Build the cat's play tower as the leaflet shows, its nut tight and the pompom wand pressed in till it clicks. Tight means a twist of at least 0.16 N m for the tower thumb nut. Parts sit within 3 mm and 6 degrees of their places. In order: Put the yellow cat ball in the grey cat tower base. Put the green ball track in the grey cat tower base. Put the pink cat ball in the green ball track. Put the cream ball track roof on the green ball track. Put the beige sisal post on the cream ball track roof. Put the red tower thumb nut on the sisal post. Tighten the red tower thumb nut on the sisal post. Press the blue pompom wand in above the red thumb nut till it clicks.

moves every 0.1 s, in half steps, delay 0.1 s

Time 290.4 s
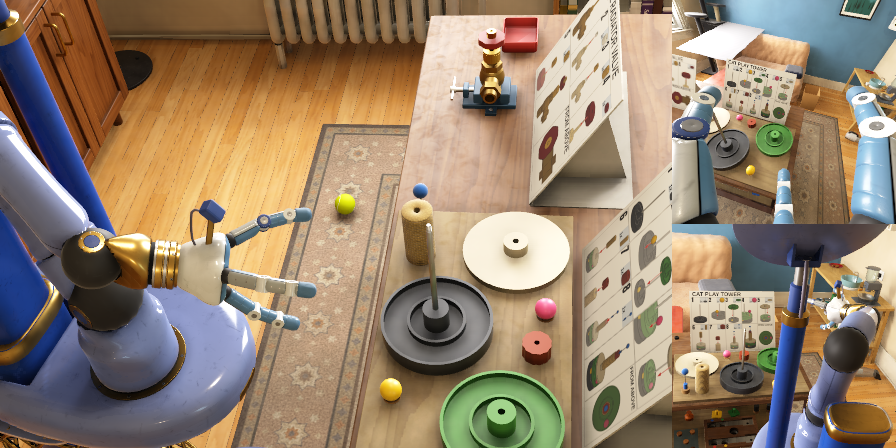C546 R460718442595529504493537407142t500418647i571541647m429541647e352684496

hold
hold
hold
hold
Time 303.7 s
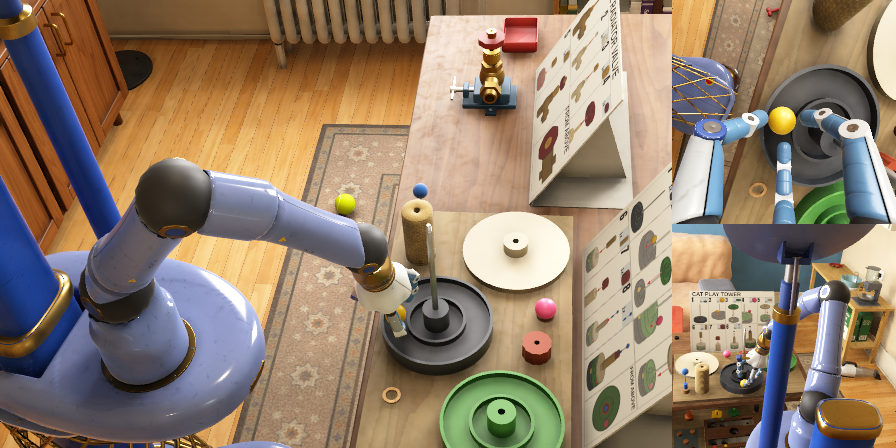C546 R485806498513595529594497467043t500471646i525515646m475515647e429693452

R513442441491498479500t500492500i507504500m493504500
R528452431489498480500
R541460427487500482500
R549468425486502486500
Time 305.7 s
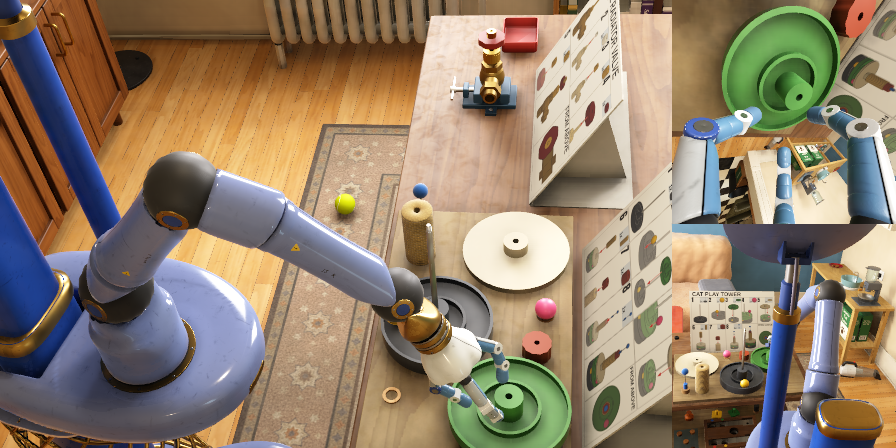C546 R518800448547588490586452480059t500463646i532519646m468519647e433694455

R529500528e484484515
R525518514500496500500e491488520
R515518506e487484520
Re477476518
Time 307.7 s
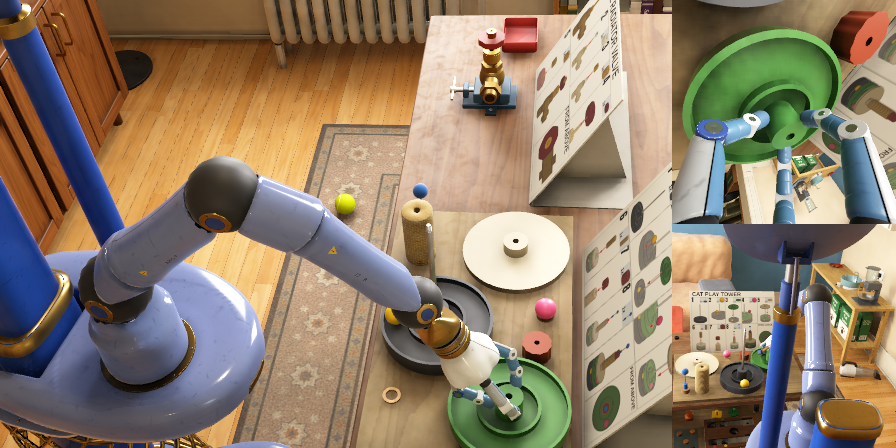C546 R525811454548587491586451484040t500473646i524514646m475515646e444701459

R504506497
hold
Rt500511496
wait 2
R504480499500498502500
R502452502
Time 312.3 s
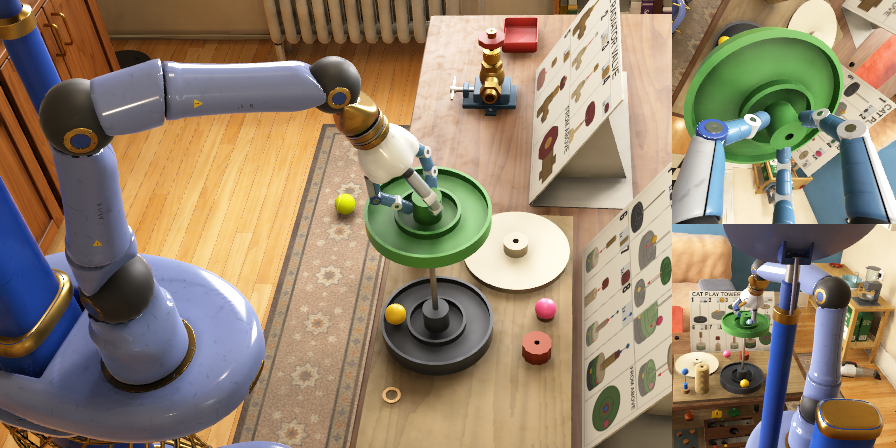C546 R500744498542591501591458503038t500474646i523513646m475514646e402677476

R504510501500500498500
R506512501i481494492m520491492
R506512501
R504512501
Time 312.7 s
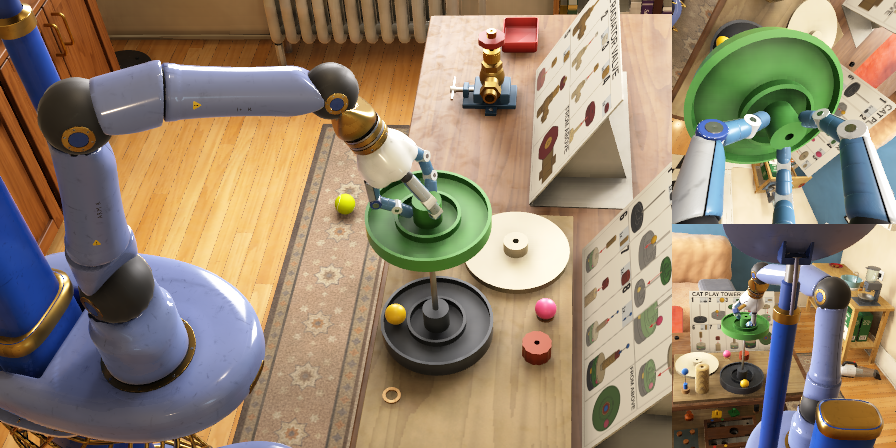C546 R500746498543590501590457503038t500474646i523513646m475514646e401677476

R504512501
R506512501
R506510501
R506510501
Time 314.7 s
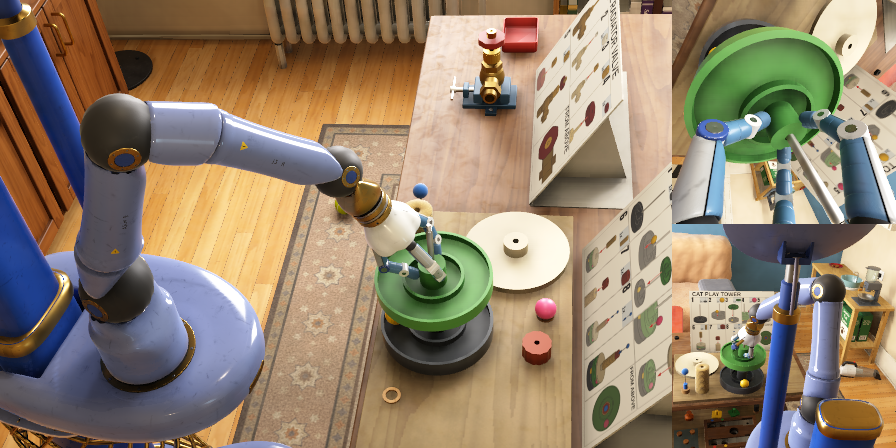C546 R500783498547588501588453503038t500474645i523514646m475514646e416681470

R502558502
R500546500
R502532500
R502520500i481492491m521490490
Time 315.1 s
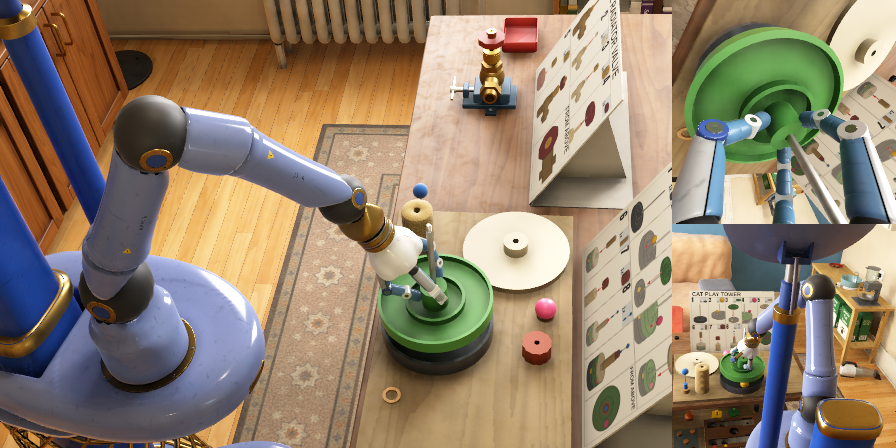C546 R500796498547588501588453503038t500474645i523514646m475514646e424685473

R502508500
hold
hold
Rt500505498i490495496m511494496
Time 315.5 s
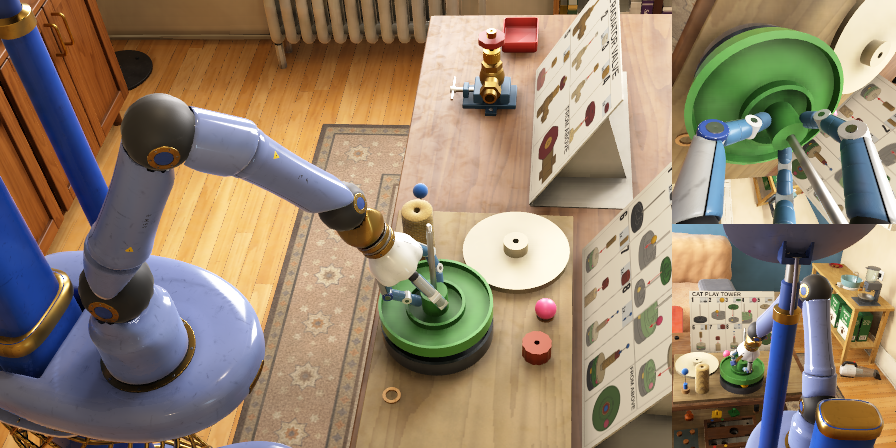C546 R500799498547588501588453503038t500475645i523515646m476515646e426685474

Rt500499500i499500500m500500501
R504498499i501500500m499500500
R504494499t500498500i501500500m499500500
R504490499t500498500i501501500m499500499
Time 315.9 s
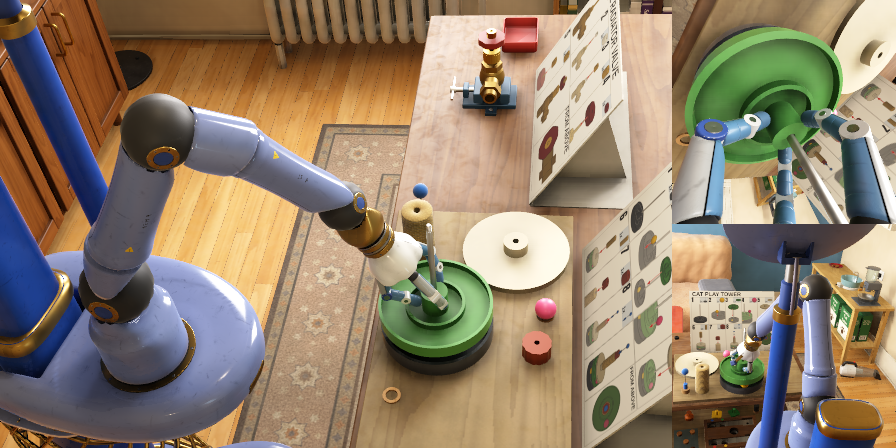C546 R500798498547588501588453503042t500473645i525515646m474516647e426685474

R504486499t500498500i501502500m498501500
Rt500495501i504502500m497502500
Rt500494501m497501500
hold
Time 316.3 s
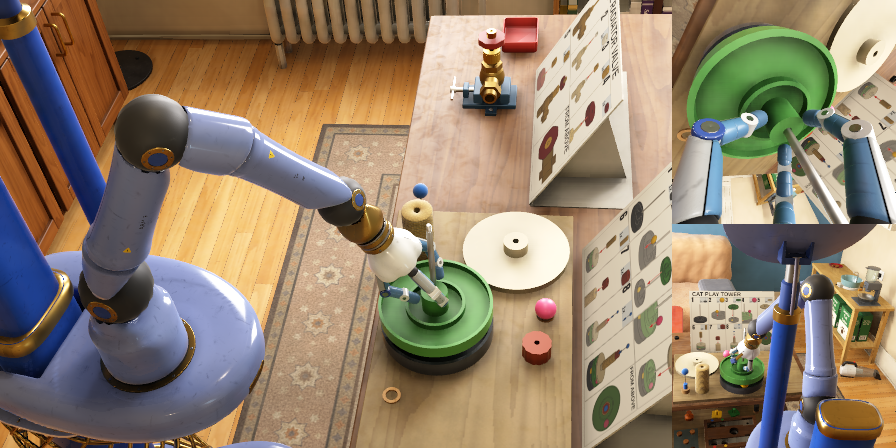C546 R500796498547588501588453503047t500471645i527517646m472517647e424685473

hold
hold
Rt500499500
R504500499
hold
hold
R504500499
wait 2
R498476500500498502500
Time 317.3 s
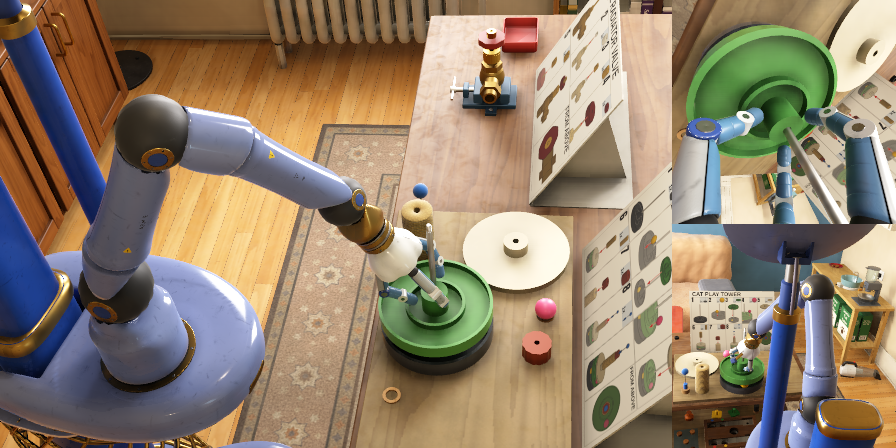C546 R500796498547588501588453503053t500465646i530518646m470517647e424685473

R492450499500496502500
R491428497501496504500
R498418498501496506500t500502500i499499500m502499500
R502410500501496506500i498498500m503498499
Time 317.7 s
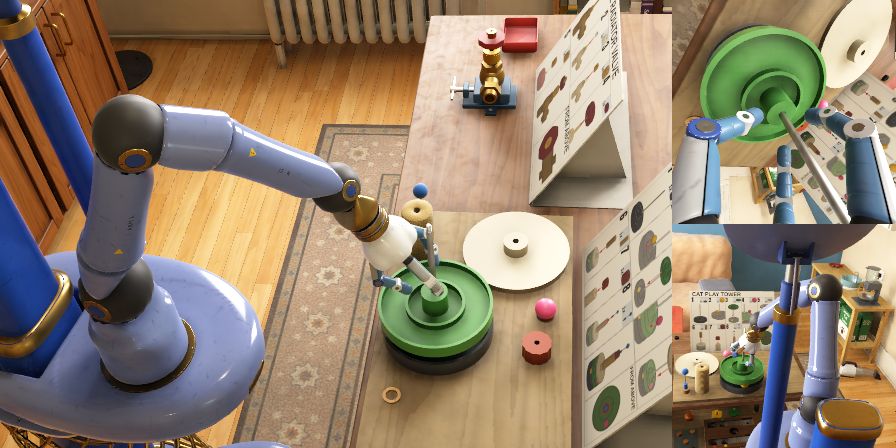C546 R498786497546589501589454504053t500465646i530518646m470517647e416681470

R506406501501496506500t500507498i491494497m510494497
R513402504501496506500t500500501i499500500m501499500
R519404505501494508500t500506499i493496498m507496498
R532408509502494510500t500498501i503502502m496502502
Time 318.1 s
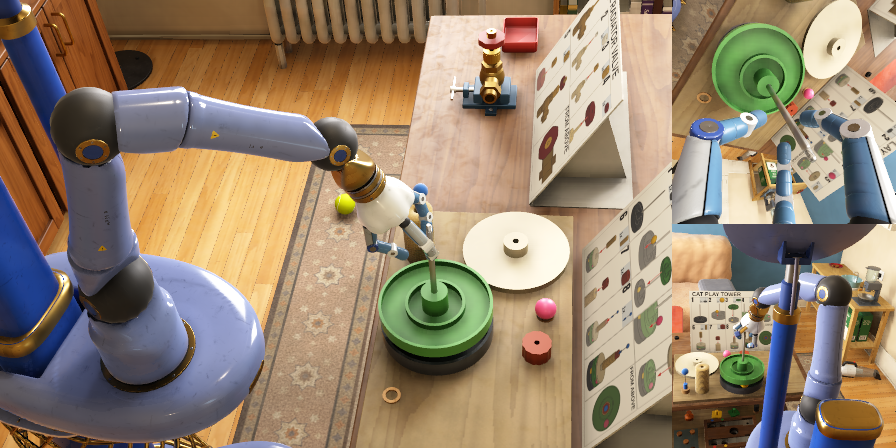C546 R498765497543590502590457506042t500470645i525514645m476514645e405678472

R547414513500494512500
R568442520500494512500
R587476525500492512500e577530472
R596514521499488508500
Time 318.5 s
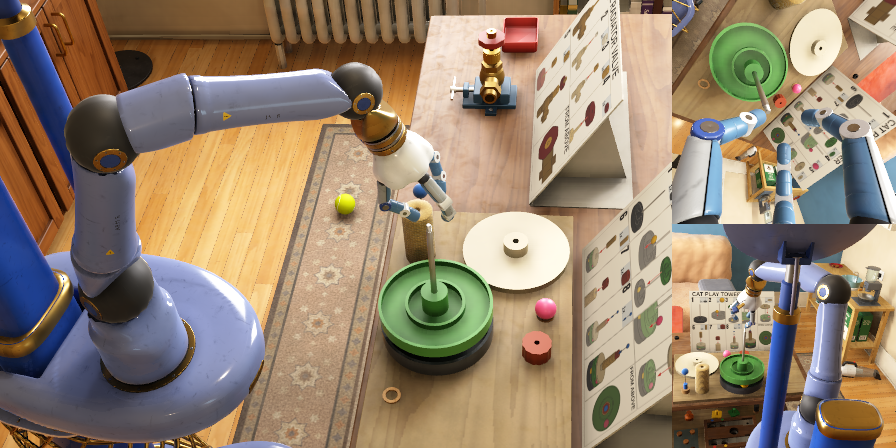C546 R506747499535593504593465511047t500468646i527516647m473515647e414681468

R596542515499486504500
R582562507500486498500
R572576497501484494500
R561586488503484493500
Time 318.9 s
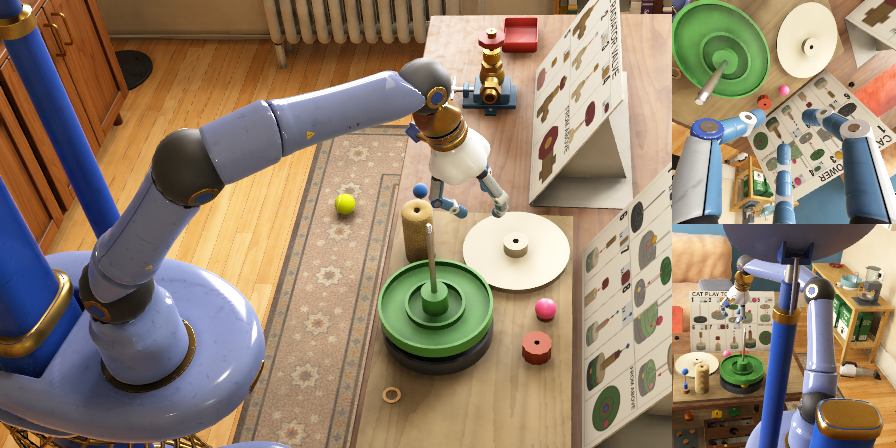C546 R524755503530595506593469520048t500468646i527516647m472516647e437694464

R555590487503486493500
R544594487501488494500
R540596486501488496500e509516480
R536596486501488496500e511518478
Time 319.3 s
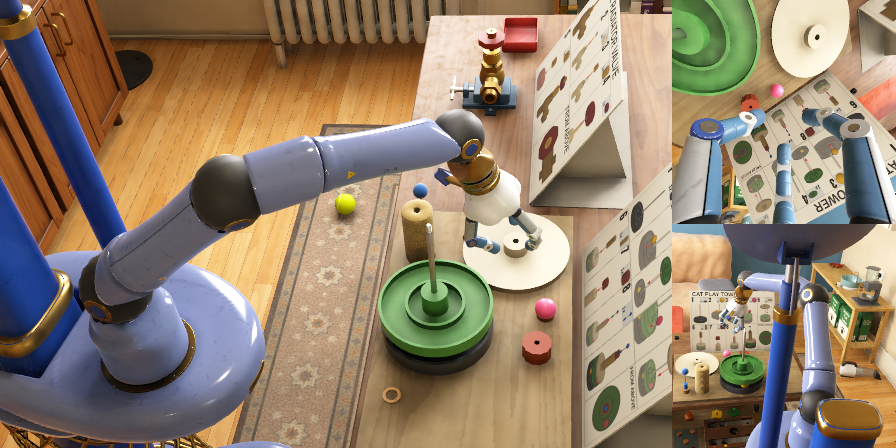C546 R535773501532594511589466529048t500468646i527516647m472516647e446703460

R534594486501490496500
R527584492502490498500
R523572494500492498500
R520556499500494500500
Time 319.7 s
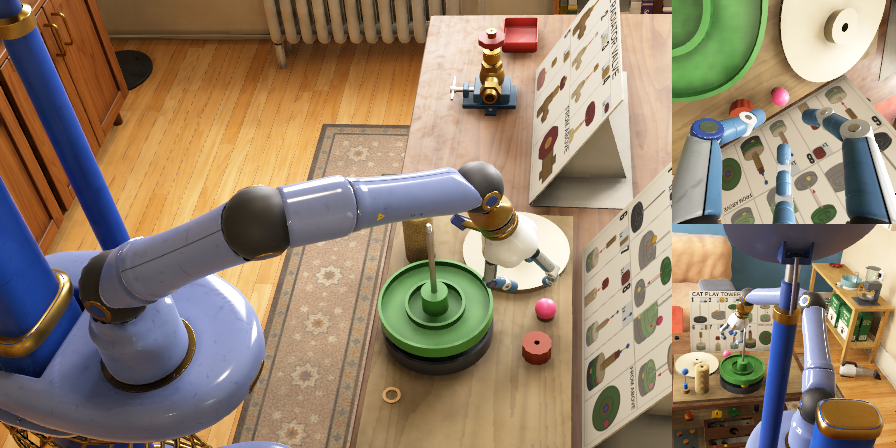C546 R541793498533594514586465536048t500468646i527516647m472516647e454714456

R516540501500494500500
R512524500
hold
hold
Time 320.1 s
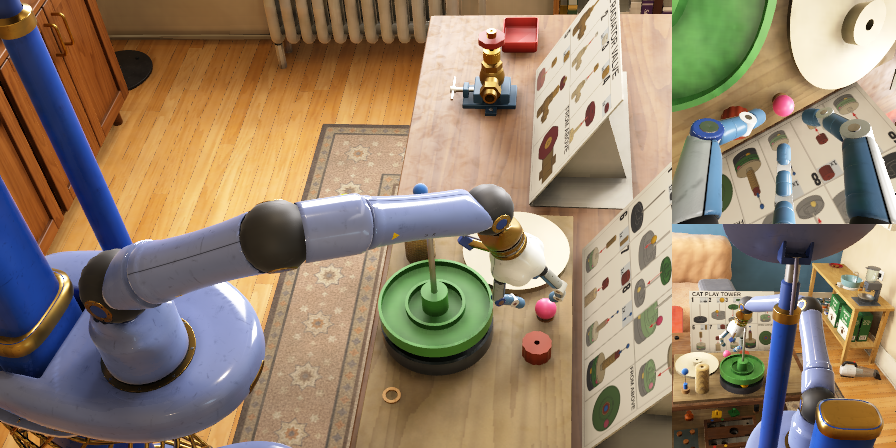C546 R543802498532594515585465540048t500468646i527516647m472516647e457720456

hold
R512522502
R519542507
R522552509
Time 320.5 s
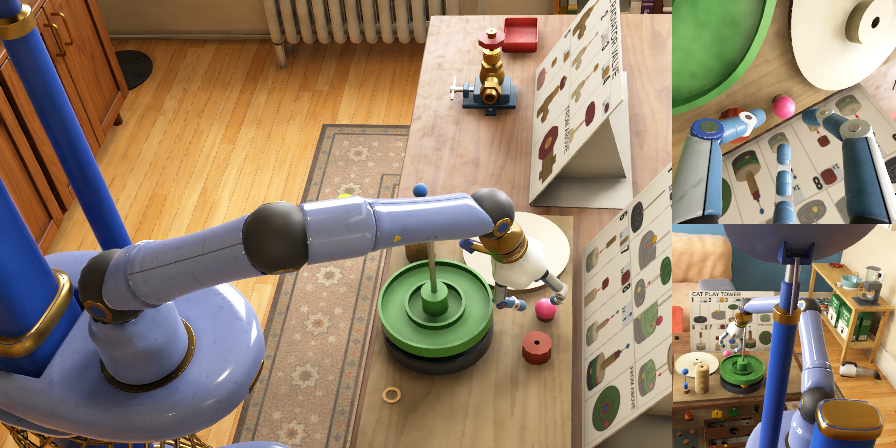C546 R544805499532593515585464540048t500468646i527516647m472516647e458721457

R519552507
R517544505
R515534506500500498500
R511520502
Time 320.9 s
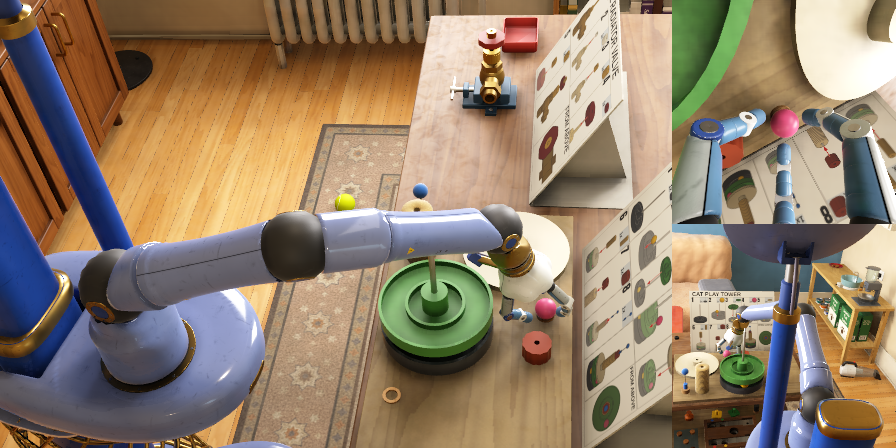C546 R547814500532594515585465540048t500468646i527516647m472516647e462728459

hold
R506502501
Rt500502500i497498500m503499500
Rt500508500i495497500m505497500
Rt500505500
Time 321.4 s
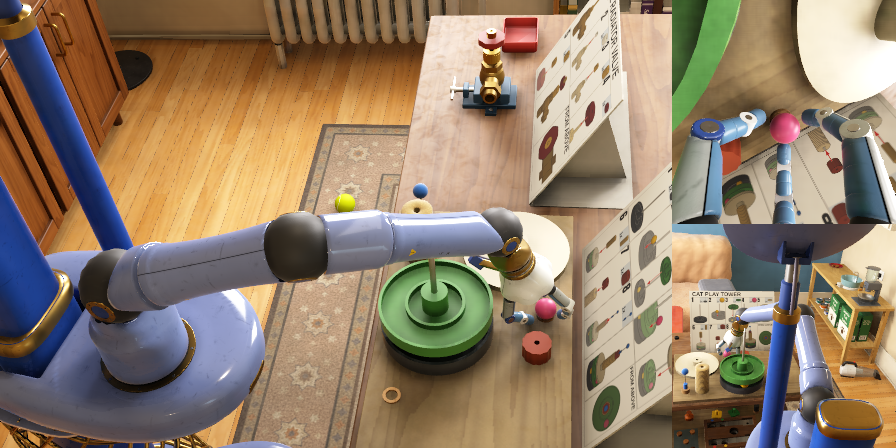C546 R547816500533593515584464540045t500469646i526515647m474515647e463729459

Rt500505500i495497500m505497500
Rt500501500i498499499m502499499
Rt500505499i494496498m506497498
Rt500507498i490494496m510495496
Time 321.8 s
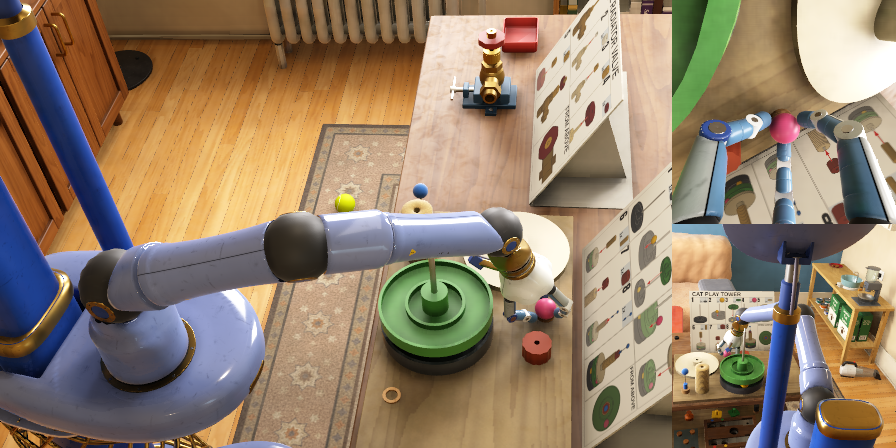C546 R547816501533593515584464540034t500475646i522513647m478512647e463729459

hold
Rm509495496
hold
Rt500506497
Ri491495496
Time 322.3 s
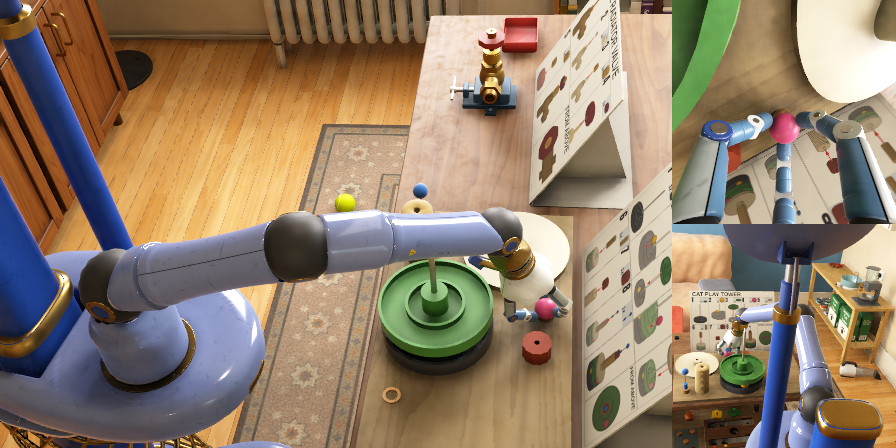C546 R547816501533593515584464540031t500477646i521511646m479512646e463729459

hold
hold
R510476496500502500500
R515448494500506502500
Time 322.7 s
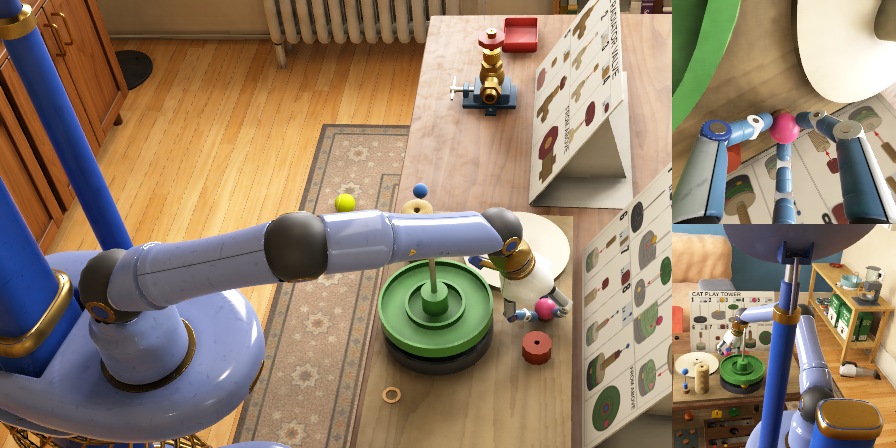C546 R547816500533593515584464540031t500477646i521511646m479512646e463729459

R518428487502512502500
R517418479503518504500e465436497
R500410472503524506500e454422493
R481410467503528506500i490496496m510495496e440406489
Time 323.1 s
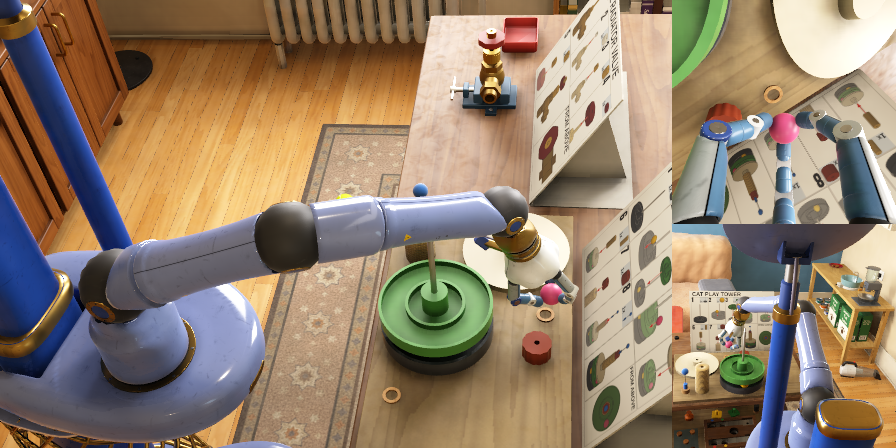C546 R549801498533594513588465532031t500477646i521511646m479511646e460723460

R458418466503528504500
R444428464503526506500
R432436466503528506500i490495496
R424444467503528506500
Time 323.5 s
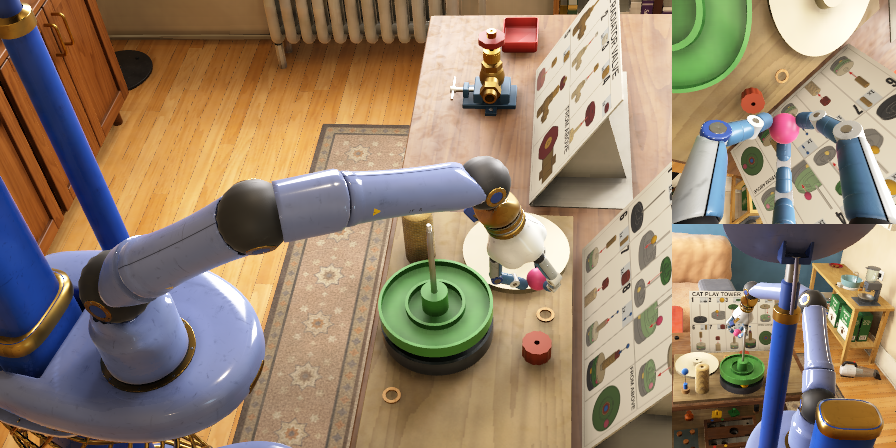C546 R542785491533594509593466514031t500477646i520512646m479511646e450709457

R416456471505528505500
R413468475505530505500
R407490478505532503500
R406516484505532503500
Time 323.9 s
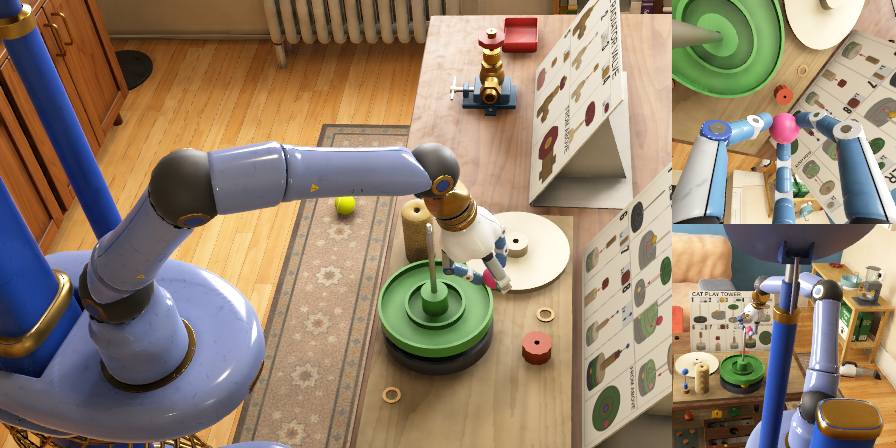C546 R522772483532595504594468490031t500477646i520512646m479511646e432692457

R417546489507534503500
R434566492507532503500
R455572495505528503500
R471568498503524504500
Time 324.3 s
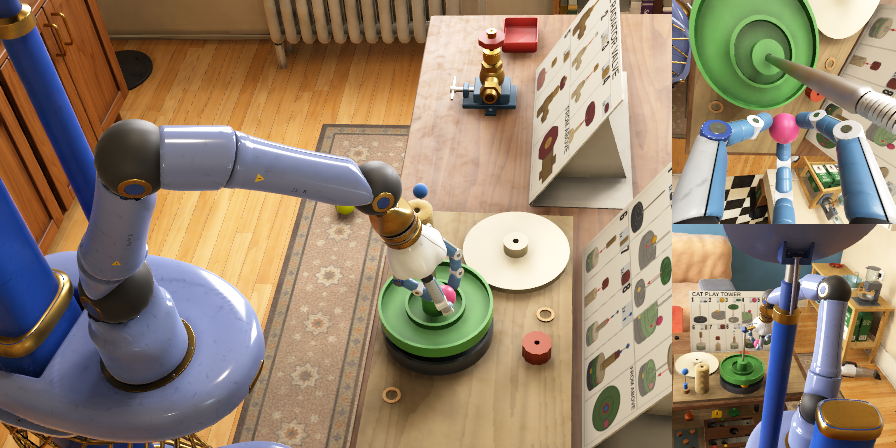C546 R503781480532595500589470466031t500477646i520512646m479511646e419684462

R486554500502520502500e481490519
R496538501502514502500
R502520500502508502500
hold
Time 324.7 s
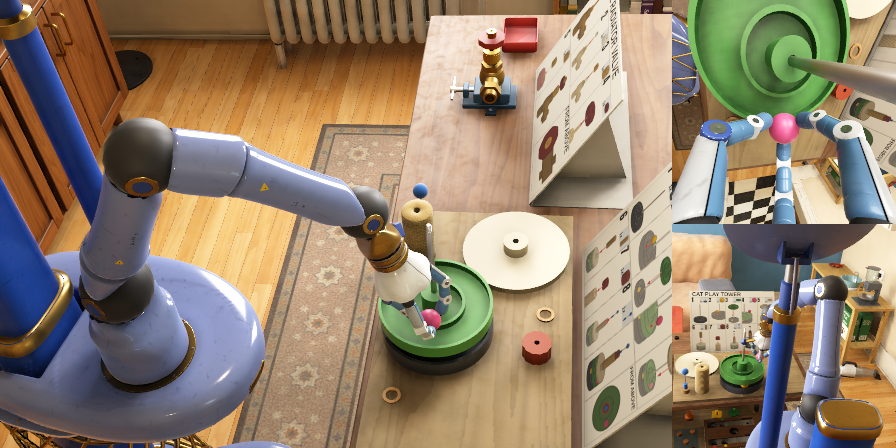C546 R498792480531595497583472452031t500477646i520512646m479511646e422685463

R504502501
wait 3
R504502501
hold
hold
R505516503
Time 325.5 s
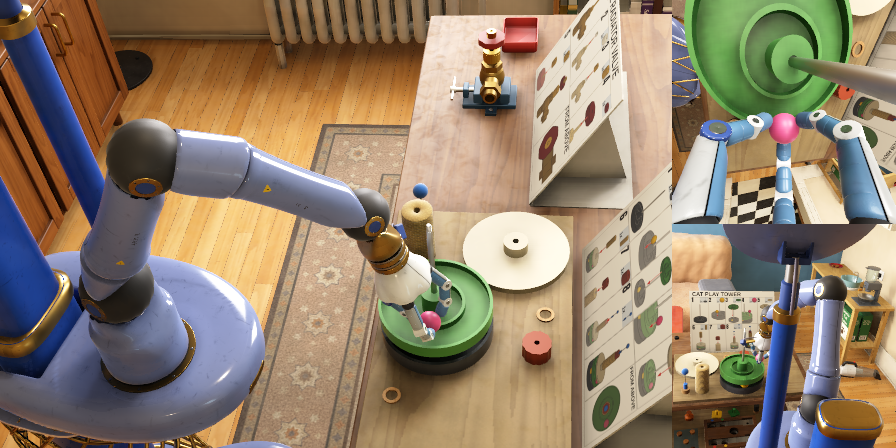C546 R498793480530595497583472451031t500477646i520512646m479511646e423686463

R505528505500498498500
R507530503
R505526503
R502524502
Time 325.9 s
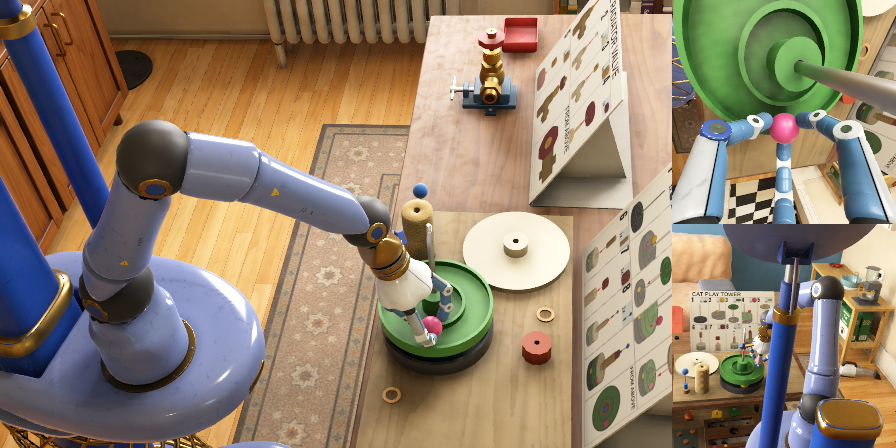C546 R499798481531595497583471452031t500477646i520512646m479511646e425687463

R502520502
R504512499
hold
hold
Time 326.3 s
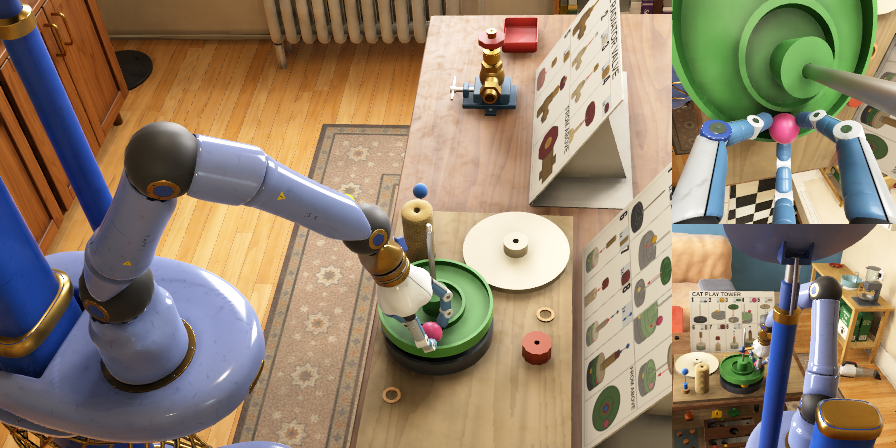C546 R499801481531595497583471452031t500477646i520512646m479511646e428688463

hold
Rt500503499i495497498m505498498
Rt500499500i499500500m501500500
Ri501501500m499500500
Rt500499500i501501500m499501500
Rt500498500i502501500m498501500
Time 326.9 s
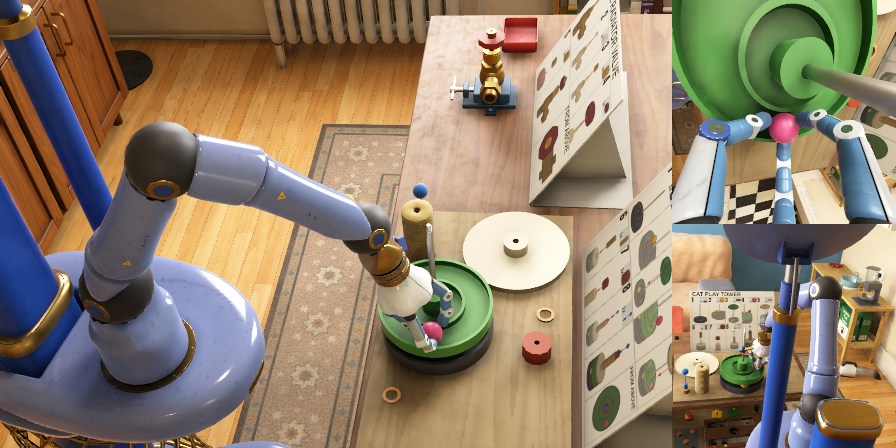C546 R499801481531595497583471452034t500475646i522512646m478512646e428688463

Rt500497500i502501500m498501500
Rt500498500m498501500
Rm498501500
Rm498501500
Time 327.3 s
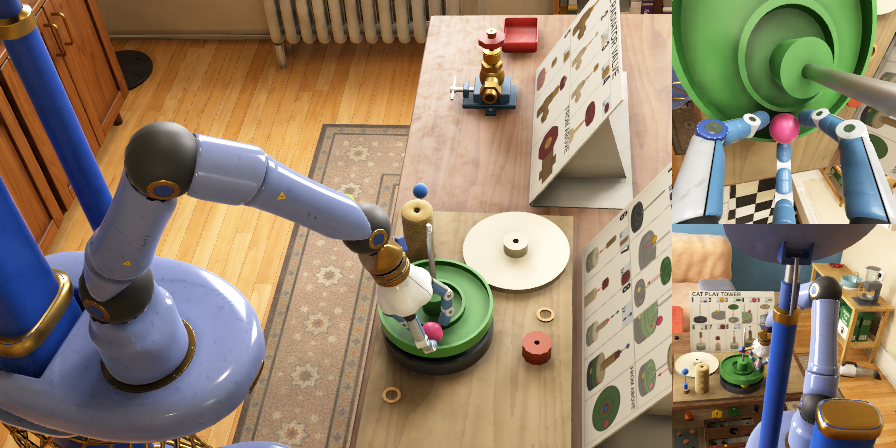C546 R499801481531595497583471452038t500473646i524513646m477513646e428688463

Ri501501500
R502498500t500499500m499501500
R502494500i501501500
R502494502t500498501
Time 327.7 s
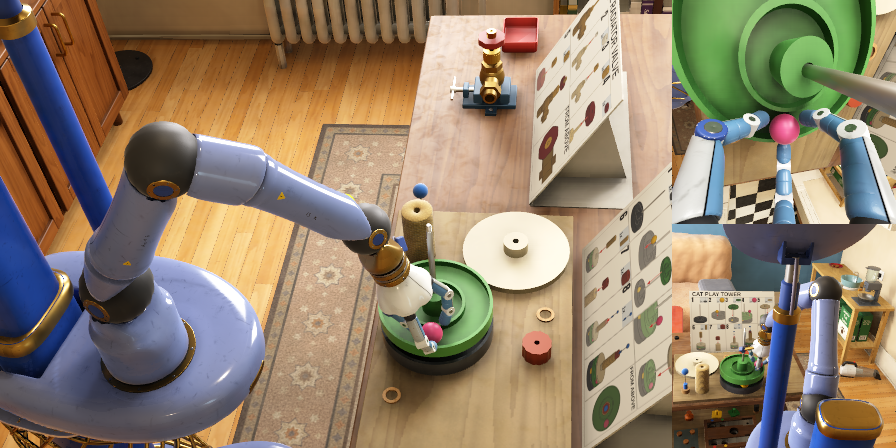C546 R499800481531595497583471452040t500472646i525514647m475514646e427688463

hold
hold
hold
R504474497500496500500
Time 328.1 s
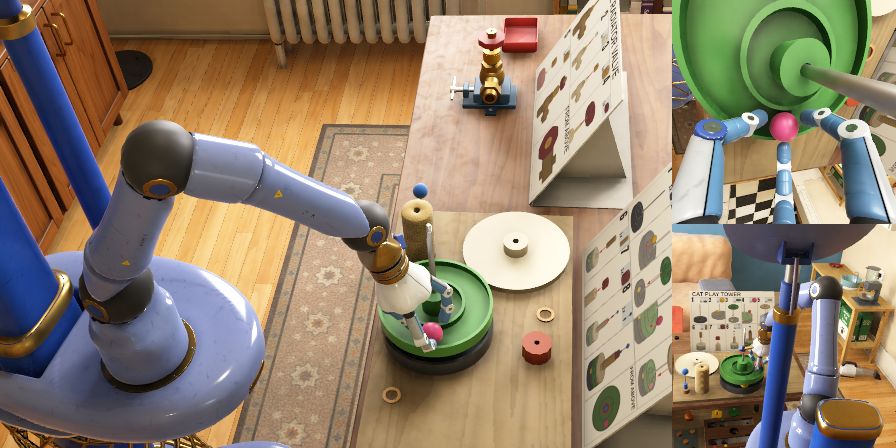C546 R498799481531595497583471452043t500470647i525514647m475514646e427687463

R505444493498492500500
R513424490498486502500
R529414489498482502500t500497500i503502500m497502500
R549416492498476502500t500493500i507504500m493504500
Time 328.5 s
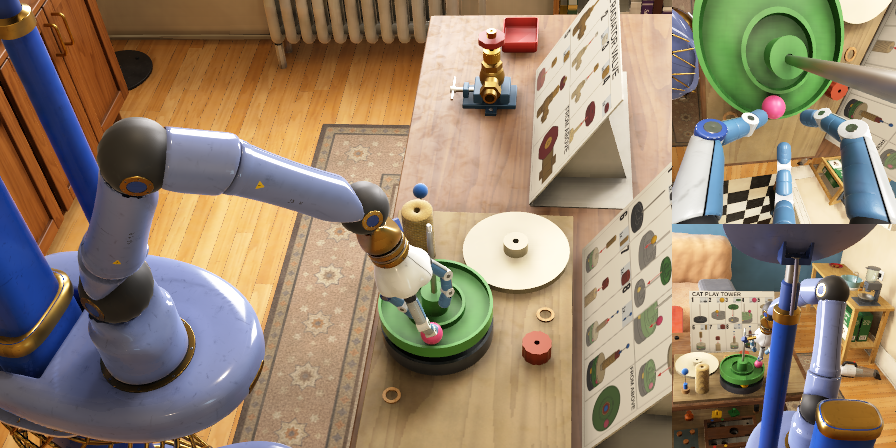C546 R500786479531595498586471459043t500470647i525514647m475515646e421685462

R569424499496470503500t500493500
R585446515496468503500
R596466533496468501500
R597490551496470501500
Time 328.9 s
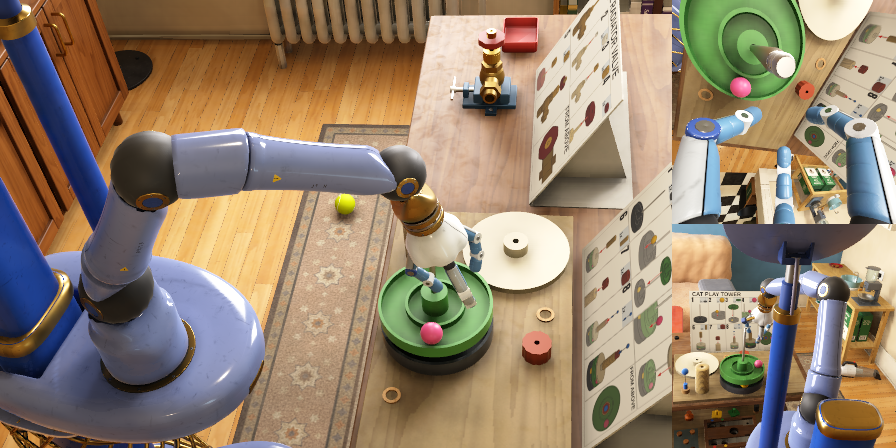C546 R514771481529596502594472479058t500463647i532518647m468518646e424687459

R590508567496472501500e555532516
R575522579496476499500e547528527
R558530588496480499500
R545540594496482499500
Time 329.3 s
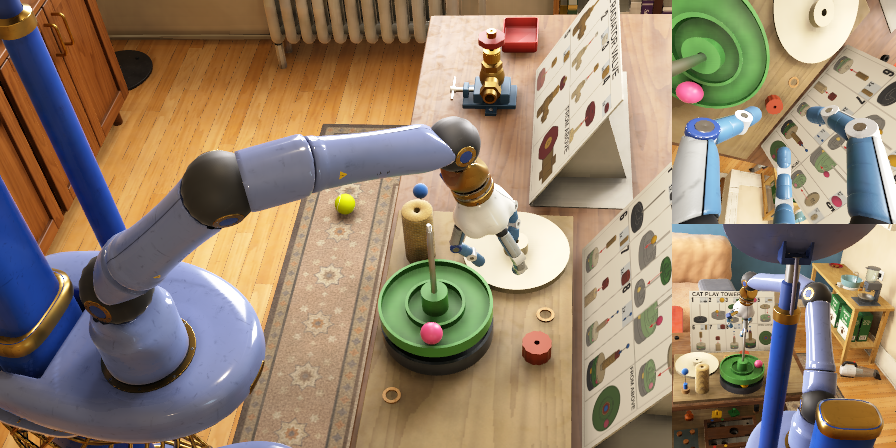C546 R530773496527596504596473499058t500463647i532518647m468519646e443700460

R535546596498484498500
R525552595498486500500
R517558595498488500500
R512564591498488498500
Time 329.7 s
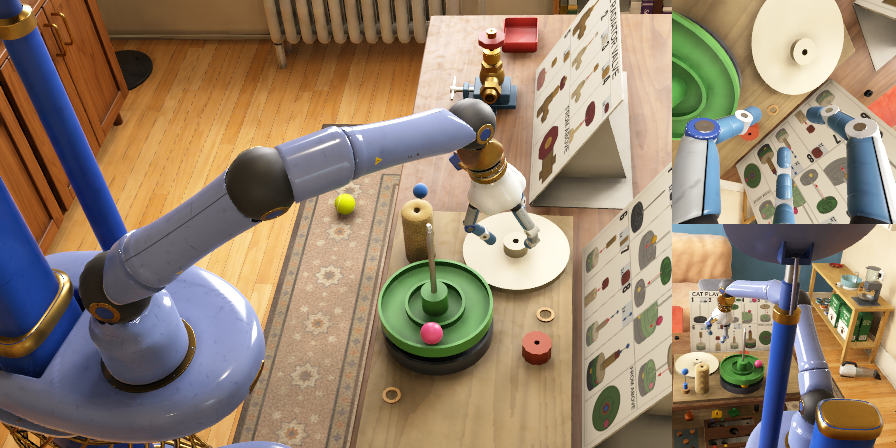C546 R536781514526596505596474509058t500463647i532518647m468519646e454710471

R509566584498488498500
R509566567498488500500
R508566551500490500500e506510525
R509556533500492500500
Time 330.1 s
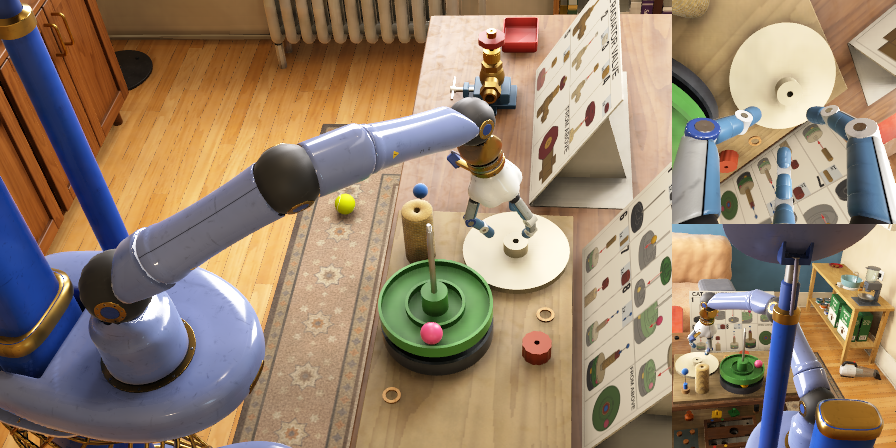C546 R537797533525597505595475519058t500463647i532518647m468519646e460719482

R509540517500492500500
R507524509
R507510503
hold
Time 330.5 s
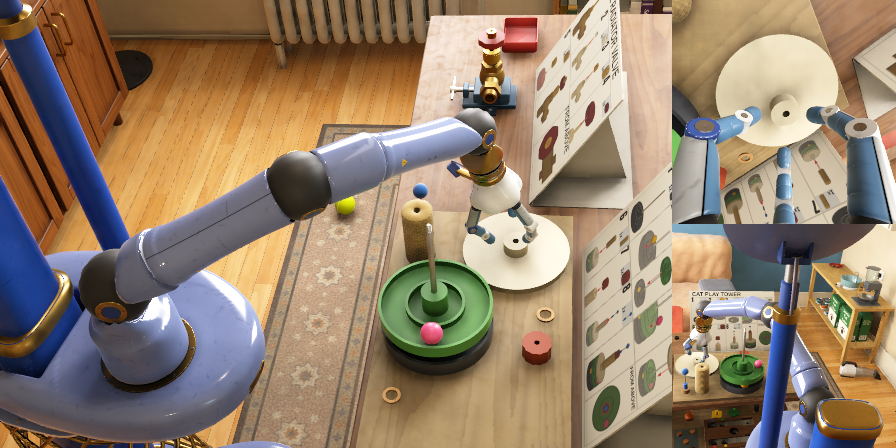C546 R537804537525597506594475523058t500463647i532518647m468519646e463725485

hold
R507516503498500502500
R509532505499500506500
R513538506499500506500
